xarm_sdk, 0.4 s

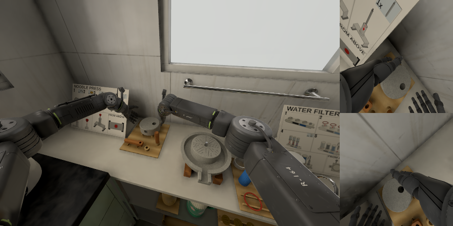R 667 151 159, 31 87 -40, 44 -50 -75, 35, tips 58 74 73, 28 117 86, 5 126 88, -18 118 86, -40 99 76. L 670 221 157, 21 -89 -40, -48 -45 75, 35, tips 58 -74 72, 28 -117 85, 4 -125 90, -19 -119 85, -40 -99 75. Base. Camera 143 9 544, 81 7 -58, 8 -100 0
right.set_servo_cartesian([666.8, 150.8, 159.1, -117.8, -32.1, -3.8])
right.set_gripper_position(368)
right.move_thumb(57.7, 73.9, 72.9)
right.move_index(27.9, 116.6, 85.8)
right.move_middle(5.1, 126.2, 88.3)
right.move_ring(-18.3, 118.1, 85.7)
right.move_little(-39.8, 98.6, 75.7)
left.set_servo_cartesian([669.9, 221.4, 157.2, 117.8, -31.8, -2.2])
left.set_gripper_position(370)
left.move_thumb(58.1, -73.6, 72.3)
left.move_index(28.0, -117.2, 84.6)
left.move_middle(4.5, -125.3, 89.6)
left.move_ring(-18.7, -118.8, 85.0)
left.move_little(-40.0, -98.7, 75.5)
base.move(0.0, 0.0, 0.0)

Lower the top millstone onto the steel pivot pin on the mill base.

right.set_servo_cartesian([666.4, 153.8, 110.6, -117.9, -32.0, -3.7])
right.set_gripper_position(370)
right.move_thumb(57.7, 73.4, 73.0)
right.move_index(27.9, 117.9, 84.4)
right.move_middle(5.1, 125.2, 89.5)
right.move_ring(-18.2, 117.9, 86.0)
right.move_little(-39.8, 99.6, 74.6)
left.set_servo_cartesian([669.3, 219.5, 110.3, 117.9, -31.8, -2.3])
left.set_gripper_position(364)
left.move_thumb(57.7, -73.5, 72.9)
left.move_index(27.6, -116.3, 85.1)
left.move_middle(4.5, -125.3, 89.7)
left.move_ring(-18.7, -117.6, 85.9)
left.move_little(-40.3, -99.6, 74.7)
base.move(0.1, 0.0, 0.0)
